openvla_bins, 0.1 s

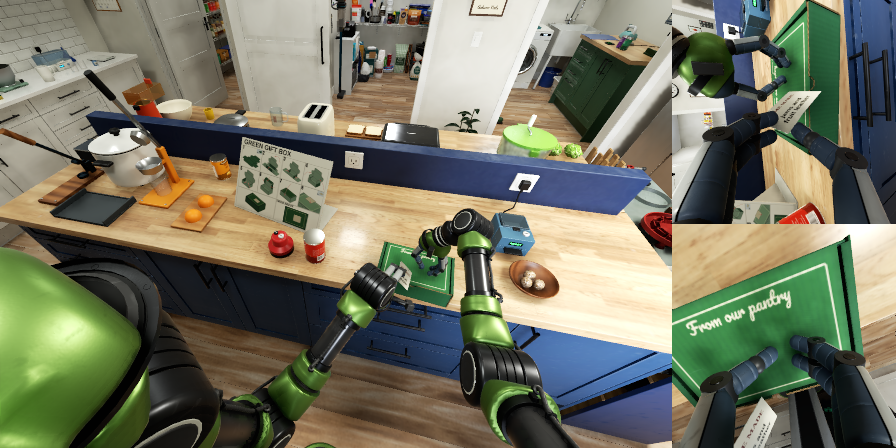R 290 139 875, 3 71 71, 84 37 -40, 13, tips 0 -15 145, 12 15 147, -12 15 147. L 173 153 786, 51 -18 84, -27 90 35, 14, tips 0 16 146, 12 -15 146, -12 -14 146. Base. Head 25 45. Camera 1718, 0 -71 -71

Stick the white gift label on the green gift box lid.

128 128 128 128 128 128 29 128 128 128 128 128 128 128 128 128 128 128 128 128 128 128 29 128 128 128 128 128 128 128 128 128 128 128 128 128 128
